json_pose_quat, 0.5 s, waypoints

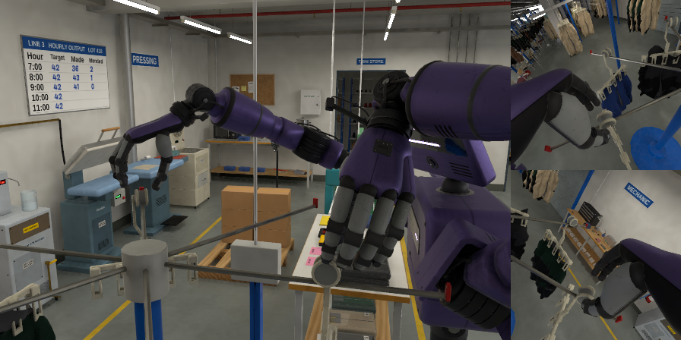R 985 98 1576, 16 11 -98, 85 49 19, 73, tips 26 32 217, 37 132 219, 7 132 219, -22 133 213, -48 136 191. L 333 495 1577, 28 0 -96, 0 -100 0, 74, tips 26 -32 217, 37 -132 219, 7 -132 219, -22 -133 213, -48 -135 191. Camera 283 1303 1886, 25 -95 -20, -97 -26 0
{"right": {"position": [0.985, 0.098, 1.576], "rotation": [0.043, 0.498, 0.862, 0.087], "gripper": 0.073, "thumb": [0.026, 0.032, 0.217], "index": [0.037, 0.132, 0.219], "middle": [0.007, 0.132, 0.219], "ring": [-0.022, 0.133, 0.213], "little": [-0.048, 0.136, 0.191]}, "left": {"position": [0.333, 0.495, 1.577], "rotation": [0.000, 0.990, 0.000, 0.140], "gripper": 0.074, "thumb": [0.026, -0.032, 0.217], "index": [0.037, -0.132, 0.219], "middle": [0.007, -0.132, 0.219], "ring": [-0.022, -0.133, 0.213], "little": [-0.048, -0.135, 0.191]}}

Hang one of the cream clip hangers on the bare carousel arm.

{"right": {"position": [0.989, 0.099, 1.528], "rotation": [0.044, 0.502, 0.859, 0.086], "gripper": 0.037, "thumb": [0.026, 0.051, 0.218], "index": [0.037, 0.114, 0.219], "middle": [0.007, 0.114, 0.219], "ring": [-0.022, 0.115, 0.213], "little": [-0.048, 0.118, 0.191]}, "left": {"position": [0.347, 0.496, 1.531], "gripper": 0.038, "thumb": [0.027, -0.051, 0.217], "index": [0.037, -0.115, 0.219], "middle": [0.007, -0.114, 0.219], "ring": [-0.022, -0.115, 0.213], "little": [-0.048, -0.117, 0.191]}}
